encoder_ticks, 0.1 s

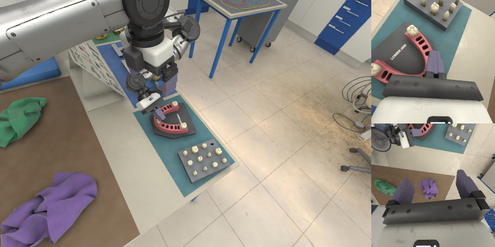R joints 92 12 -78 88 -88 96 -18, 519 40 400, 2 11 -99, 100 8 3, 94. L joints 56 37 -104 119 -6 -85 -76, 459 131 95, 81 4 -58, 5 -100 0, 0. Torso joints 441. Base. Camera 761 -172 676, -29 50 -82, 75 65 13
3099,2183,1158,3052,1049,3140,1846,94,2686,2467,862,3400,1975,1083,1180,0,441,0,0,2048

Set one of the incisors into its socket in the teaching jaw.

3099,2185,1158,3054,1049,3141,1846,94,2686,2465,863,3400,1975,1082,1180,38,441,0,0,2048
